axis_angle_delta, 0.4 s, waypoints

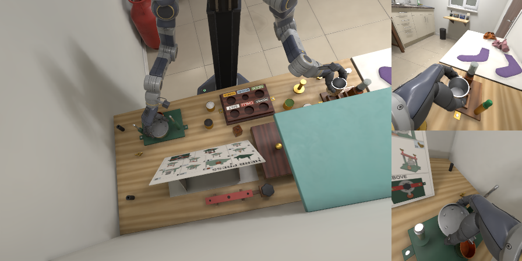R 472 -300 73, 16 19 -97, 77 -64 1, 90, tips 15 -6 124, 24 99 125, 6 99 125, -10 43 56, -22 42 51. L 270 501 120, 43 54 -72, 79 -62 0, 50, tips 16 -15 124, 24 -79 125, 7 -81 125, -10 -43 55, -22 -42 51. Base. Camera 777 54 999, -30 -17 -94, -8 98 -16

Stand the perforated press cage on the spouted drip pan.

right position: 0.0 0.0 -0.2; rotation: -0.21 0.98 -0.05 0.1; gripper: 9.6; thumb: -0.4 -1.2 -0.4; index: 0.1 0.7 -0.2; middle: 0.1 1.3 -0.2; ring: 0.0 0.0 0.0; little: 0.0 0.0 0.0
left position: 0.0 0.0 0.0; gripper: 3.5; thumb: 0.2 -3.0 -0.7; index: -0.1 1.5 -0.3; middle: 0.0 1.5 -0.4; ring: 0.0 0.0 0.0; little: 0.0 0.0 0.0
